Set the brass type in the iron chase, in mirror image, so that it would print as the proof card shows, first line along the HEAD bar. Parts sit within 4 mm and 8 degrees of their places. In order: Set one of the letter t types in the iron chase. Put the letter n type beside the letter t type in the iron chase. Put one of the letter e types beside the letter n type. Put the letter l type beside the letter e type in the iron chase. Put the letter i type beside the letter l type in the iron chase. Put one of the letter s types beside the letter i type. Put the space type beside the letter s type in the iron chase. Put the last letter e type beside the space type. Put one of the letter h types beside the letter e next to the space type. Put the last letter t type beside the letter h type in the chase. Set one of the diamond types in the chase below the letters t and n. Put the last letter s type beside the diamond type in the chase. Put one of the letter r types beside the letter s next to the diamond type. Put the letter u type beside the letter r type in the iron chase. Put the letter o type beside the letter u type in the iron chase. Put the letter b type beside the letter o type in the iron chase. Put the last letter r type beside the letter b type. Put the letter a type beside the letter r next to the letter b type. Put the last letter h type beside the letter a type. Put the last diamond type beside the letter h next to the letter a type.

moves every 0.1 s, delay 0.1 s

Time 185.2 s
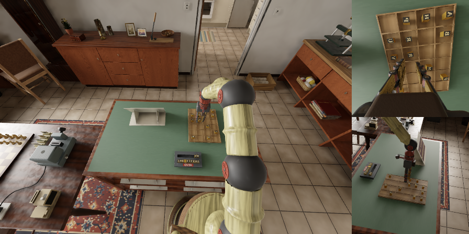C554 R552720404500600499600500498032e554583323

R503502510501493500500
R501500502501498500500
hold
hold
hold
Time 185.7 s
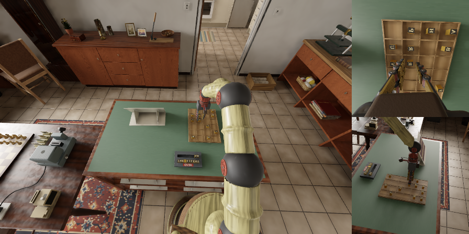C554 R553721407500600500600500505032e554585325

R500504498
R500510498
R501511498
R501507499
R501503499
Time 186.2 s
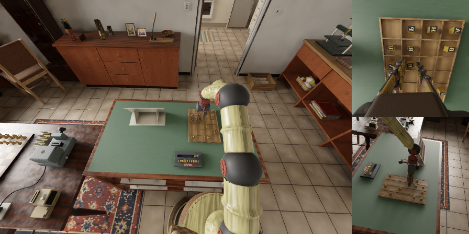C554 R553726407500600500600500504032e554588326

hold
hold
R500497498500500500483
hold
R501498499
hold
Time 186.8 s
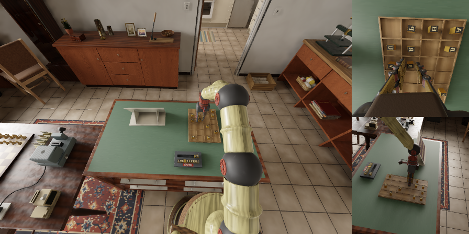C554 R553726407500600500600500504032e554588327

hold
hold
hold
hold
R500498499501500500494
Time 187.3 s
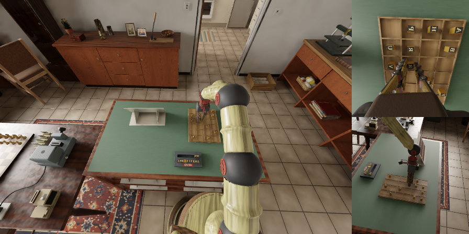C554 R553726407500600500600500504020e554588327

hold
hold
hold
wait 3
R501490498
R501482498
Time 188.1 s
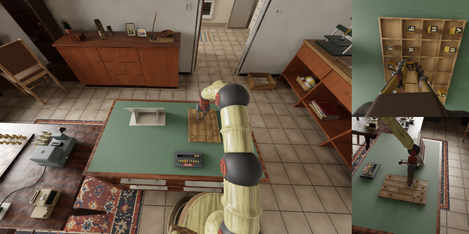C554 R553726407500600500600500504019e554587326

R499474494500503500500
R497473486499508501500
R493478470500517502500
R489489453500527502500
R487496441500534502500
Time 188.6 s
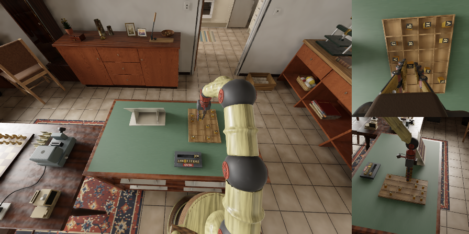C554 R551715397498600501599502486019e553573317

R485498438500537503500
R485499437501537503500
R486499437501537503500
R485499437501538502500
R485499438501538502500
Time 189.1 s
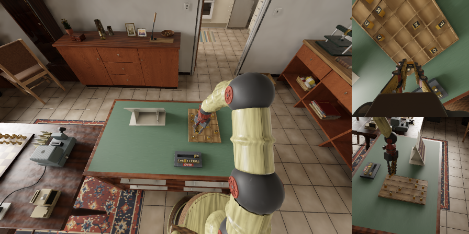C554 R543715365496600506567507426019e549558301

R486499439501537502500
R487500440502535502500
R488501448501530501500
R490502458501525501500
R493504472500518500500
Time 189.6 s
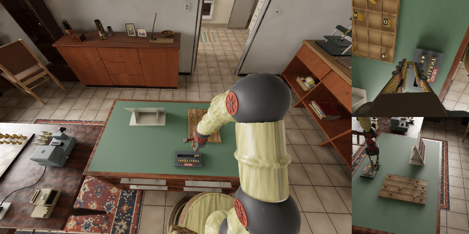C554 R536716336499599512510512401019e543551289

R497506485500510500500
R500506494
R501504498
hold
hold
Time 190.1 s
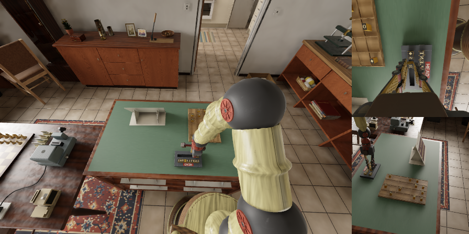C554 R535720330501599512498512401019e542552288

hold
hold
R501499499
R501502499
R500504499
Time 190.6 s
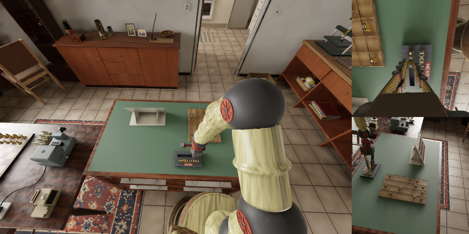C554 R535720330501599512498512401019e542553289

R500504499
R500503499
R500504499
R501504498
R501503499
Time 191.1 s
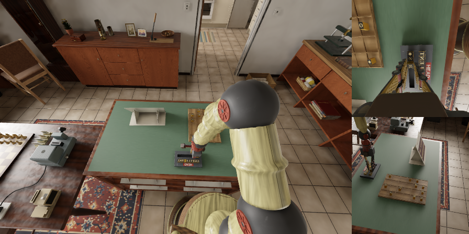C554 R534723330501599512498512401019e541555290

R501502499
R501502498
R502501497498500500500
R503501499495500500500
R503502501492500500500
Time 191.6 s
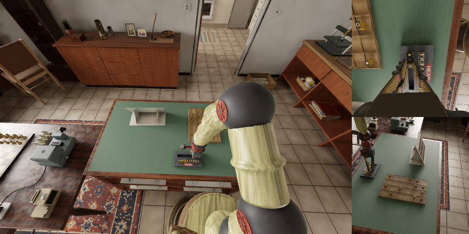C554 R535725330501599510498510401019e541556295

R502503502491500500500
R501501501495500501500
R501498499
hold
hold
